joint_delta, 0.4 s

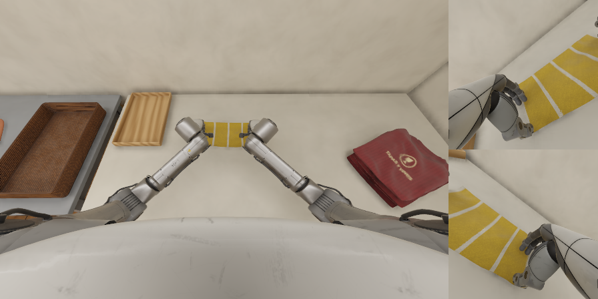R joints 16 19 -40 100 -2 -73 50, 592 -141 43, -1 0 -100, 100 -2 -1, 50, tips 13 18 134, 25 84 135, 7 84 135, -11 84 132. L joints 16 16 -39 98 -3 -73 46, 596 121 43, 0 0 -100, -100 3 0, 49, tips 13 -18 134, 25 -83 135, 7 -84 135, -11 -84 132. Torso joints 859. Base. Head 0 60. Camera 121 0 741, 49 0 -87, 0 -100 0

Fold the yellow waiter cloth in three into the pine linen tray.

R498499499495495509502508t499496500i500504500m500504500r500504500 L500499500493500505500508t499504500i500496500m500496500r500496500 B500500500 E500500
